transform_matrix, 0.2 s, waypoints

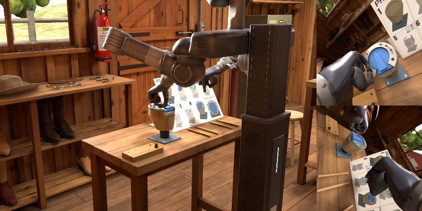R 369 -244 1018, 25 0 -97, 63 76 16, 0, tips 21 44 80, 17 48 125, 7 44 74, -10 40 66, -22 39 60. L 409 39 970, 0 0 -100, -100 -3 0, 2, tips 17 -34 106, 19 -59 107, 7 -43 70, -10 -40 62, -21 -39 55. Base. Camera -748 1137 1394, 71 -66 -25, -69 -73 -1
right matrix: -0.731 0.633 0.254 0.369 0.654 0.756 -0.002 -0.244 -0.193 0.165 -0.967 1.018; gripper: 0.000; thumb: 0.021 0.044 0.080; index: 0.017 0.048 0.125; middle: 0.007 0.044 0.074; ring: -0.010 0.040 0.066; little: -0.022 0.039 0.060
left matrix: 0.030 -1.000 -0.004 0.409 -1.000 -0.030 -0.004 0.039 0.004 0.004 -1.000 0.970; gripper: 0.002; thumb: 0.017 -0.034 0.106; index: 0.019 -0.059 0.107; middle: 0.007 -0.043 0.070; ring: -0.010 -0.040 0.062; little: -0.021 -0.039 0.055
base: 0.000 0.000 0.000

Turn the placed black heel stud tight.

right matrix: -0.731 0.633 0.253 0.369 0.654 0.756 -0.003 -0.244 -0.193 0.163 -0.967 1.018; little: -0.022 0.039 0.059
left matrix: -0.361 -0.933 -0.006 0.410 -0.933 0.361 -0.001 0.040 0.003 0.005 -1.000 0.969; gripper: 0.000; thumb: 0.020 -0.049 0.098; index: 0.021 -0.045 0.099; middle: 0.007 -0.043 0.067; ring: -0.010 -0.040 0.059; little: -0.020 -0.039 0.054
